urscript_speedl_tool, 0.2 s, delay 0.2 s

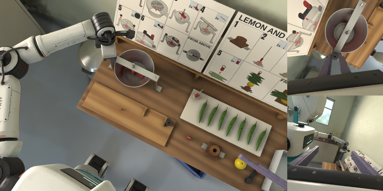R 204 650 -66, -81 7 59, 57 -16 81, 128. L -124 993 394, 0 100 0, 14 0 -99, 25. Base. Camera 1915, 0 97 22, 100 0 0

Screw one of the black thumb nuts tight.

speedl(in_tool([0.000, 0.000, 0.000, 0.00, 0.00, 0.00]), a=5) # right
rq_move(0) # right
speedl(in_tool([-0.005, 0.000, -0.005, 0.00, 0.00, 2.13]), a=5) # left
rq_move(255) # left
set_base([0.000, 0.000, 0.00])
